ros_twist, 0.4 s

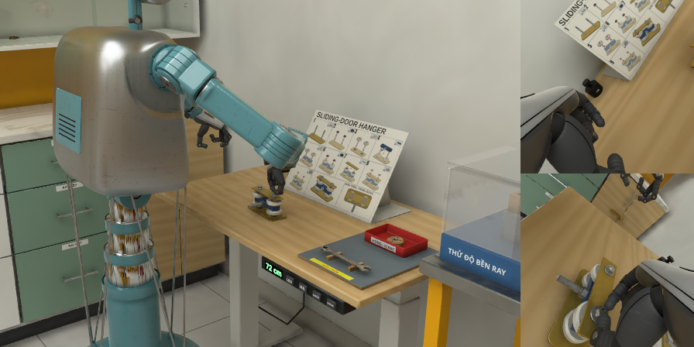R 429 -154 73, -1 -1 -100, 30 96 -1, 2, tips 18 34 106, 18 57 108, 6 45 63. L 427 194 142, 0 0 -100, -94 34 0, 27, tips 16 -18 106, 17 -76 107, 6 -44 74. Base. Camera -743 -1645 749, 57 76 -31, 80 -60 0

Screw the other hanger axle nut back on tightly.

right_twist: {linear: {x: -0.002, y: -0.008, z: 0.000}, angular: {x: -0.02, y: 0.00, z: -1.85}}
right_gripper: {position: 0.000}
right_thumb: {thumb_x: 0.000, thumb_y: 0.000, thumb_z: 0.000}
right_index: {index_x: 0.000, index_y: 0.000, index_z: 0.000}
right_middle: {middle_x: 0.000, middle_y: 0.000, middle_z: 0.000}
left_twist: {linear: {x: 0.000, y: 0.000, z: 0.000}, angular: {x: 0.00, y: 0.00, z: 0.00}}
left_gripper: {position: 0.027}
left_thumb: {thumb_x: 0.000, thumb_y: 0.000, thumb_z: 0.000}
left_index: {index_x: 0.000, index_y: 0.000, index_z: 0.000}
left_middle: {middle_x: 0.000, middle_y: 0.000, middle_z: 0.000}
cmd_vel: {linear: {x: 0.000, y: 0.000}, angular: {z: 0.000}}
